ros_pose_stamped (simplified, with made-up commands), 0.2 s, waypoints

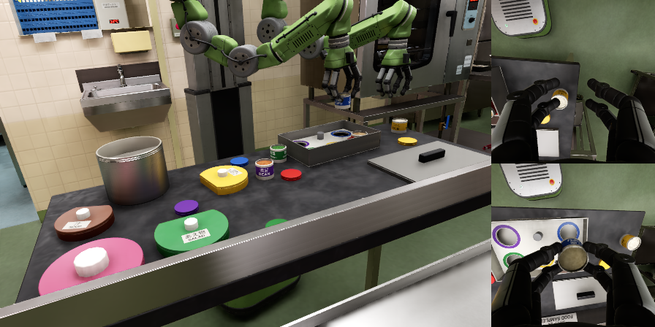R 449 146 157, 2 15 -99, 14 98 15, 30, tips 19 -24 146, 18 22 146, -18 23 146, -18 -23 146. L 449 410 124, 0 0 -100, 14 99 0, 41, tips 19 29 146, 18 -28 146, -18 -29 146, -18 29 146. Base. Camera 1144 -656 376, -79 48 -39, 54 84 -7
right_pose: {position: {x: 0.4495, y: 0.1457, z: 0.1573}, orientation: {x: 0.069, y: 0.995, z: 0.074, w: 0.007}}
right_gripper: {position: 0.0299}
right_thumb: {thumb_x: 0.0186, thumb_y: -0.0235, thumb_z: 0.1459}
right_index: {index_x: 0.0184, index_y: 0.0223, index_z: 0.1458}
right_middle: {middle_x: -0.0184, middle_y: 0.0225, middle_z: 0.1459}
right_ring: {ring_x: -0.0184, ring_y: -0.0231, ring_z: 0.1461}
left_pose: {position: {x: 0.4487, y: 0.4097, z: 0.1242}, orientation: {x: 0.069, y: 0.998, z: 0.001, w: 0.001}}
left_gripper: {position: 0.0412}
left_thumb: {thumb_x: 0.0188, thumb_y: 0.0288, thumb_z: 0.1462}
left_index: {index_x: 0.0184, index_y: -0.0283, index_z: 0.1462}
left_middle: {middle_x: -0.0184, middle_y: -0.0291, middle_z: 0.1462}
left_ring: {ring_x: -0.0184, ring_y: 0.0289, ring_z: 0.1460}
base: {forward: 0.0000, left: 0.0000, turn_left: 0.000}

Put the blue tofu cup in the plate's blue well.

right_pose: {position: {x: 0.4462, y: 0.1517, z: 0.1325}, orientation: {x: 0.068, y: 0.995, z: 0.077, w: 0.007}}
right_gripper: {position: 0.0151}
right_thumb: {thumb_x: 0.0184, thumb_y: -0.0163, thumb_z: 0.1437}
right_index: {index_x: 0.0184, index_y: 0.0105, index_z: 0.1426}
right_middle: {middle_x: -0.0184, middle_y: 0.0106, middle_z: 0.1426}
right_ring: {ring_x: -0.0184, ring_y: -0.0104, ring_z: 0.1426}
left_pose: {position: {x: 0.4487, y: 0.4091, z: 0.1244}, orientation: {x: 0.069, y: 0.998, z: 0.002, w: 0.001}}
left_gripper: {position: 0.0414}
left_thumb: {thumb_x: 0.0188, thumb_y: 0.0283, thumb_z: 0.1462}
left_index: {index_x: 0.0184, index_y: -0.0285, index_z: 0.1461}
left_middle: {middle_x: -0.0184, middle_y: -0.0293, middle_z: 0.1462}
left_ring: {ring_x: -0.0184, ring_y: 0.0294, ring_z: 0.1460}
base: {forward: 0.0000, left: 0.0001, turn_left: 0.000}
